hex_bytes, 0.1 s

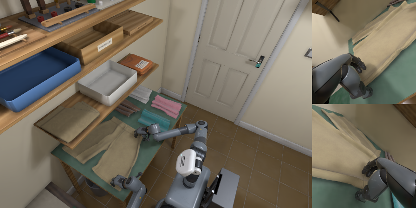R -40 1346 939, -5 100 4, -87 -6 49, 55, tips 17 11 124, 27 83 124, 6 83 124, -16 83 121. L -149 1347 555, -4 100 3, 87 5 -49, 55, tips 17 -11 123, 27 -82 124, 6 -83 125, -16 -83 121. Base. Camera 1365, 5 71 70, 100 -7 0

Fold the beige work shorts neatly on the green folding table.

8007FF80E8008008006CD8008008008008008008008008008008008008027FB80E8008008006C0800800800800800800800800800800800800800800800
